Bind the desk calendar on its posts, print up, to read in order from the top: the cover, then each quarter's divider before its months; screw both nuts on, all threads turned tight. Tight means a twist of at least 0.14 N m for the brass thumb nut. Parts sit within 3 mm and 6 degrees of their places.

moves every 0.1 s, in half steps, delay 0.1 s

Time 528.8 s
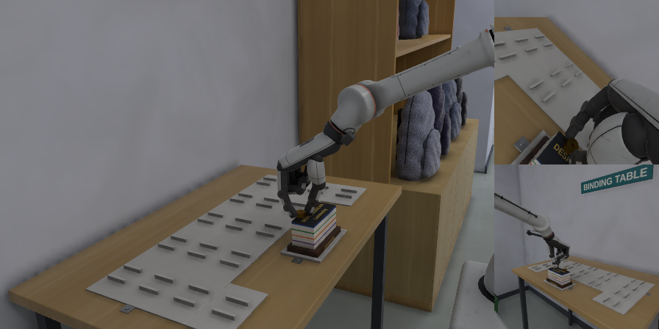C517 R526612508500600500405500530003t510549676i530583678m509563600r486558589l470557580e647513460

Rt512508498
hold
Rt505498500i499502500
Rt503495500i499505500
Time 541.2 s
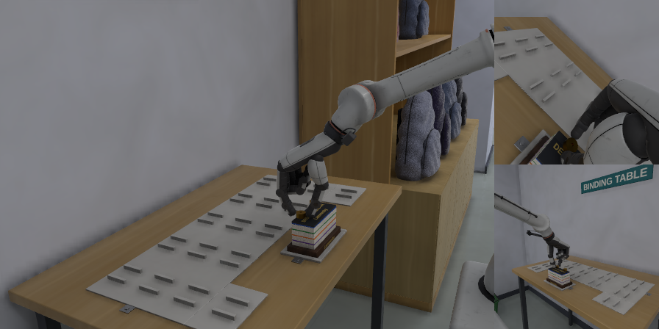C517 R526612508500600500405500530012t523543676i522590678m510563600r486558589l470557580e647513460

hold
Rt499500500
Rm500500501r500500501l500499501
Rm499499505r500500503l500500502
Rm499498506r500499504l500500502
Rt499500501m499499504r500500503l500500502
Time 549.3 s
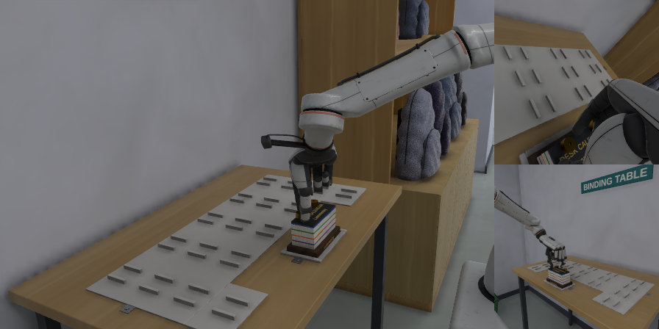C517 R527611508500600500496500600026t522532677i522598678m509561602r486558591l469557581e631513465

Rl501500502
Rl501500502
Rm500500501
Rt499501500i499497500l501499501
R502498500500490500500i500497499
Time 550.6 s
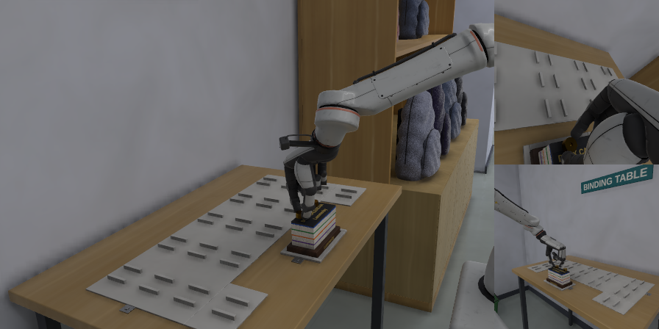C517 R527611508500600500465500594014t522542676i522592678m509562604r486557593l469556584e640513464

R500498500500476500500t499498500
R500498500500476502500
R502498502500476502500
R502498502500476502500
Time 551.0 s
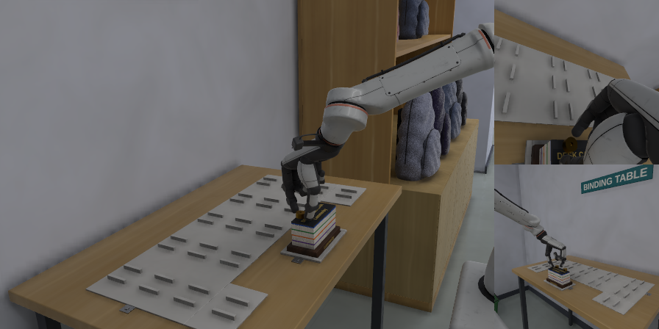C517 R526611508501600500448501586019t521538677i522594678m509562605r486557594l470556585e644513463

R502498500500476502500
R500498500500476502500
R500498500500476502500
R500498500500476500500
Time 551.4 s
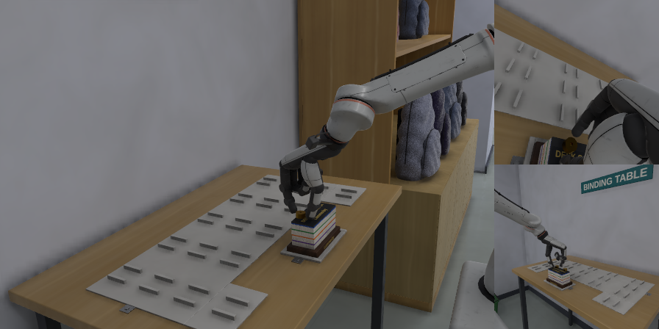C517 R526611508500600500433500575019t521538677i522594678m509562605r486557594l470556585e647513462

R502498500500476500500
R502498500500476502500
R502500500500476502500
R502498500500476500500
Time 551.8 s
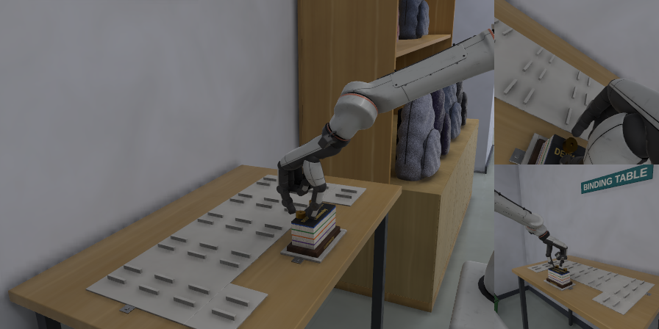C517 R526611508500600500421500561019t521538677i522594678m509562605r486557594l470556585e649513461

R500498502500476500500
R500498502498476502500
R502498500498476502500
R502498500500476502500
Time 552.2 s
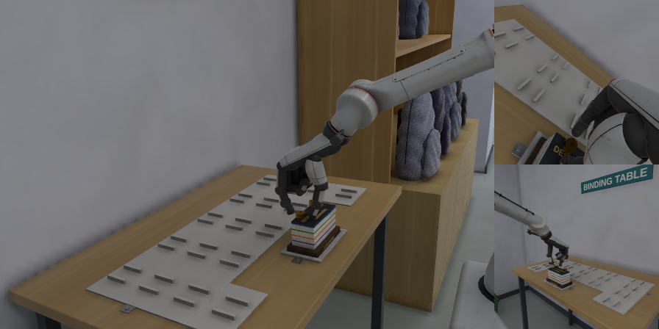C517 R526611508501600500411501545019t521538677i522594678m509562605r486557594l470556585e648513460

R500498500500476500500
R500500502500484500500
hold
hold
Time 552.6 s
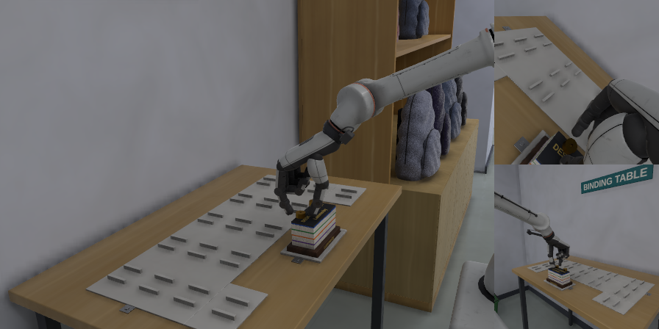C517 R526611508501600500405500530019t521538677i522594678m509562605r486557594l470556585e647513460

hold
hold
R502502498
R502504498
hold
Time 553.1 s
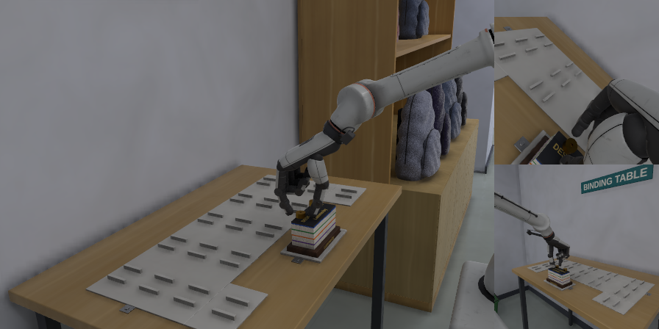C517 R526611508500600500405500530019t521538677i522594678m509562605r486557594l470556585e647513460

Rt501500500
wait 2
Rt500505500i500496500
hold
Ri500496500
Rt500505500i500495500
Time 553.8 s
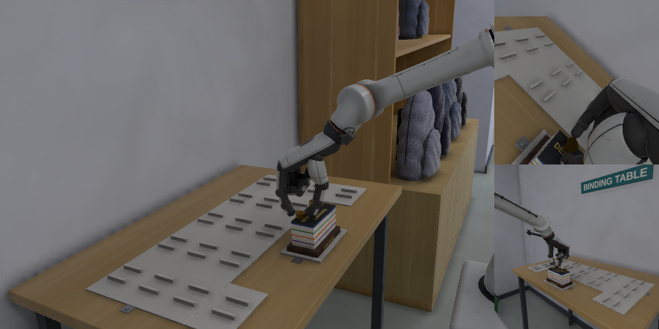C517 R526612508501600500405501530014t521541677i522591678m509562605r486557594l470556585e647513460

Rt500505500
Rt500506500i500495500
Rt500506500i500499500
Rt500506500i500500499
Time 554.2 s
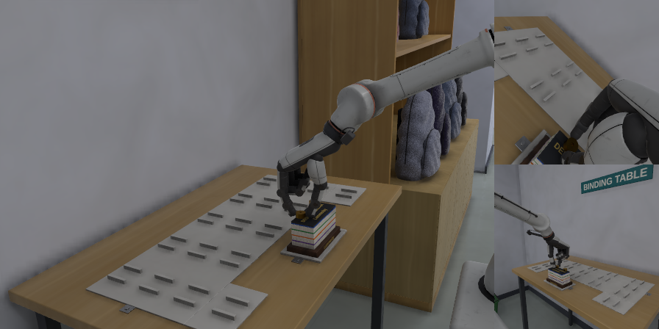C517 R526612508501600500405501530008t521545677i522588678m509562605r486557594l470556585e647513460

Rt500507499
R502502500t501506498i501494499l500500499
R502500500t501514496i502486497m500500496r500500497l500500497
Rt502522492i503477493m500499495r500500496l501500496
Rt503524491i504475491r500500496
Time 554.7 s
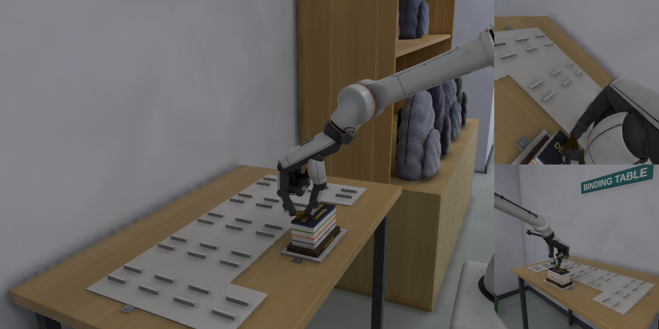C517 R526611508501600500405501530005t521548677i522588678m509562605r486557593l470556584e647513460

Rm500500495r500500496l501501496
Rt503524492r500500496
Rm500500496r500500496l501501497
Rm500500496r500501496l500501497
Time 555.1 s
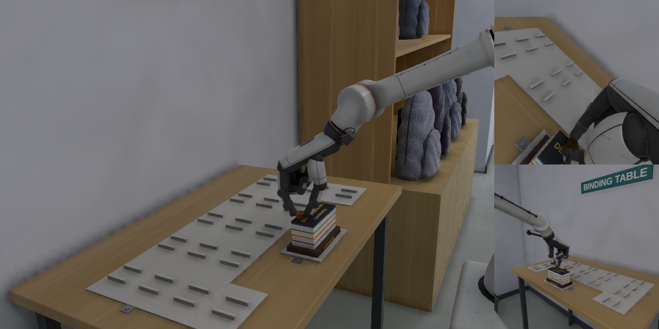C517 R526612508500600500405500530004t521549676i522586678m509562598r486557588l470557579e647513460

hold
Rm500500496r500501496l500501497
Rm500500496r499501496l500501497
hold
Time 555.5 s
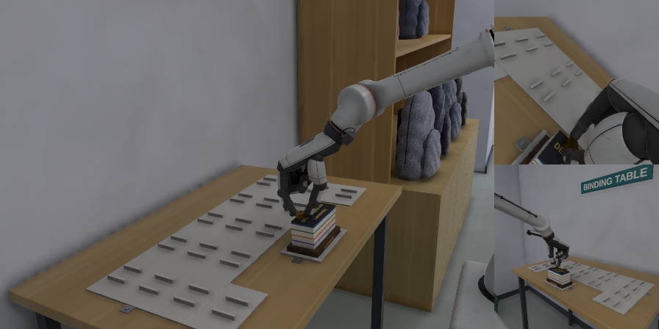C517 R526612508500600500405500530004t521549676i522586678m509562594r486558584l470558576e647513460

Rm500501497r499502498l500501498
hold
Rm500502498r500502499
hold
hold
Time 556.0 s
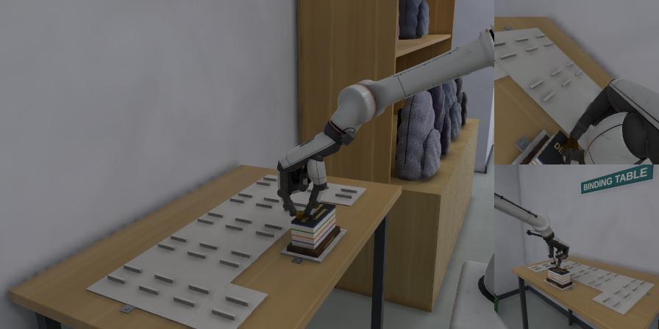C517 R526612508500600500405500530005t521549676i522586678m510564589r486560580l469559573e647513460

R502500500500508500500
R502500500500522500500
R502500500500532500500
R502500500500534500500
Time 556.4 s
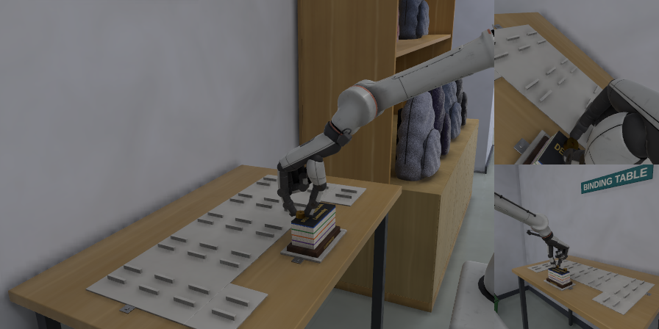C517 R526612507500600499408500540005t519549676i523586678m510564589r486560580l469559573e648513460

R502500500500532500500
R502500502500532498500
R504500503500532498500t509524492r499501499
R504500503500530498500
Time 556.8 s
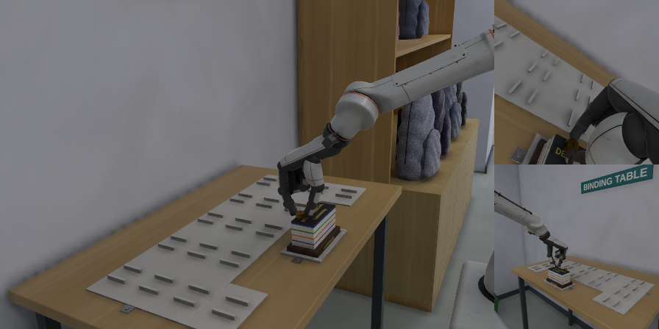C517 R526612507500600499421500561005t515549676i523586678m510564589r486560580l469559573e649513461

R504500501500528498500
R502500500500526500500t511525492i503477492
R498500498500526500500
R498500498500526498500
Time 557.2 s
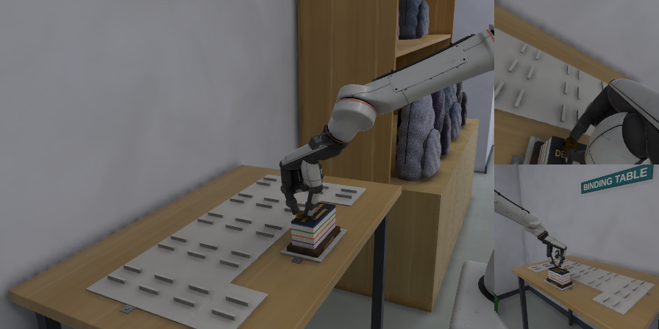C517 R527611508500600499435500576004t517549676i523586678m510564589r485561580l469559573e647513462

R498500498500520498500
hold
hold
R500500498500502500500t512525492
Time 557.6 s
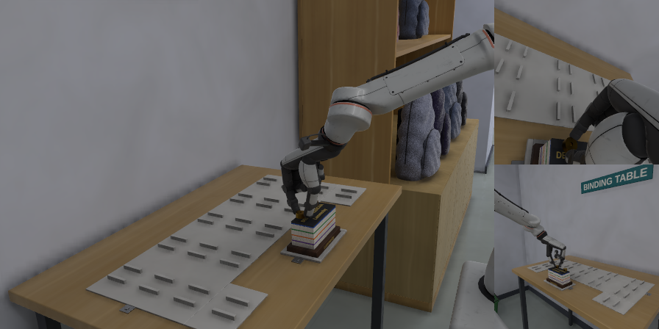C517 R526611508500600500443500582004t516549676i523585678m510564589r485561580l469559573e645513463

R500500498500514500500
R500500498498526500500
R498500498498528500500t513525492
R498500498500524500500
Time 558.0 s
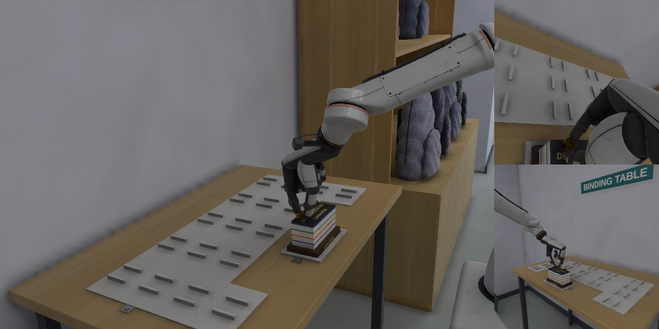C517 R526611508500600500454500589004t516549676i523586678m510564589r485561580l469559573e643513463

R500500498500516500500
Rt515525492i503479493
R500500500
hold
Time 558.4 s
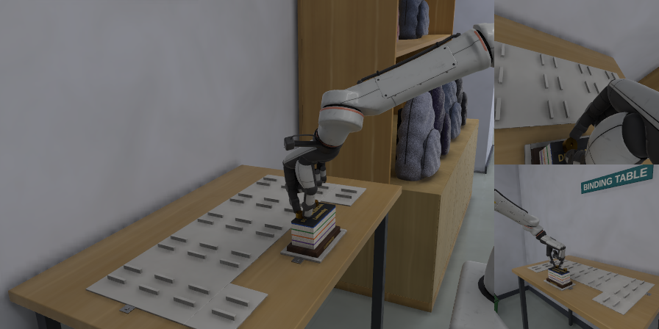C517 R526611508500600500462500592004t517549676i523586678m510564589r485561580l469559573e641513464

Rt511519494i501483494
R500502500t503507498i500494498
Rt499500500i500501500l500500501
Rt500499500l500500501
R502498500t501498500i500502500l501500500
R502488500t502498500i500502500l501500500
R502474500t502493500i499506500m500499502r500499502l501499501
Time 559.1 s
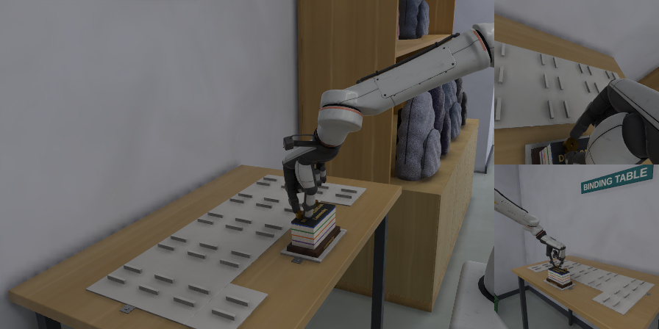C517 R526611508500600500462500592008t516546676i523588678m510564589r485561580l469559573e640513464

R506448503t503488500i499511500m499501505r500500505l500499502
R511428508t503484500i499515500m500499506r500498505l501496505
R528422524t503483500i499517500m500498511r500498509l501498508
R546426537t502483500i499517500m500498507r500498508l501498507
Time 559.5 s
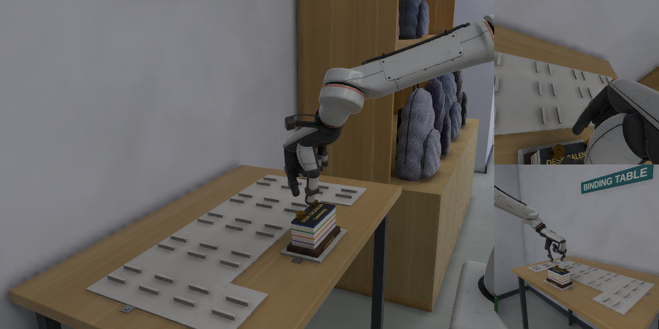C517 R528599509499600500462500593028t519533676i522601678m509564594r485559585l469556576e644513463

R558436550t502486500i500513500m499500508r500499507l501500505
R561446553t501491500i500507500m499500505
R556458549r500499502l501500502
R545466539
